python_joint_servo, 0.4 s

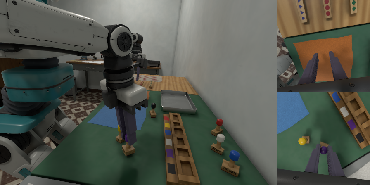R joints 108 72 -112 116 -88 73 5, 429 -317 841, 14 11 -98, 62 -79 0, 19. L joints 97 57 -96 99 103 -83 -62, 461 257 868, -4 -19 -98, 97 -22 0, 32. Torso joints 283. Base. Camera 425 -647 1094, 7 94 -34, 100 -6 5
right.servo_j([1.877, 1.256, -1.963, 2.017, -1.543, 1.267, 0.080])
right.gripper.move(0.019)
left.servo_j([1.690, 0.993, -1.683, 1.727, 1.801, -1.455, -1.079])
left.gripper.move(0.032)
torso.move(0.283)
base.move(0.000, 0.000, 0.000)

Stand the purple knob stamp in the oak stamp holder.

right.servo_j([1.951, 1.130, -1.942, 1.837, -1.460, 1.334, 0.211])
right.gripper.move(0.000)
left.servo_j([1.689, 0.993, -1.683, 1.726, 1.802, -1.455, -1.080])
